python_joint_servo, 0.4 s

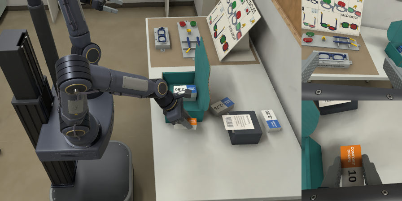R joints -8 12 3 118 116 -29 61, 497 -204 108, 60 -5 -80, -9 -100 0, 32. L joints 40 -12 -56 115 60 92 58, 207 472 228, 95 -20 -24, -17 -97 14, 110. Torso joints 447. Base. Camera 324 -942 1025, 2 68 -73, 100 -4 -1
right.servo_j([-0.134, 0.213, 0.053, 2.065, 2.027, -0.506, 1.068])
right.gripper.move(0.032)
left.servo_j([0.703, -0.214, -0.971, 2.011, 1.055, 1.612, 1.019])
left.gripper.move(0.110)
torso.move(0.447)
base.move(0.000, 0.000, 0.000)

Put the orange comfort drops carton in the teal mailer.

right.servo_j([-0.285, 0.367, 0.180, 1.944, 1.980, -0.668, 1.241])
right.gripper.move(0.023)
left.servo_j([0.702, -0.214, -0.970, 2.009, 1.055, 1.613, 1.021])
